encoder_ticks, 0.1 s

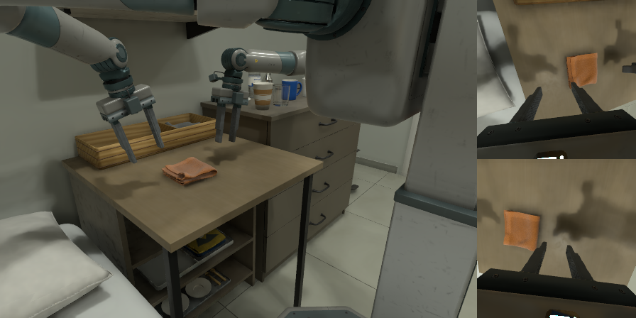R joints 67 32 -79 111 -106 85 -102, 536 -69 852, 0 19 -98, -3 -98 -19, 51. L joints 97 50 -116 113 94 -56 56, 545 221 883, 0 -26 -97, -5 -97 26, 75. Torso joints 716. Base. Camera -176 597 1160, 65 -67 -37, -72 -70 -1
2810,2410,1147,3311,837,3010,890,51,3157,2621,727,3335,3122,1407,2684,75,716,0,0,2048

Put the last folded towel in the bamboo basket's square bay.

2807,2346,1136,3266,819,3009,913,51,3157,2621,727,3335,3122,1407,2683,75,716,0,0,2048
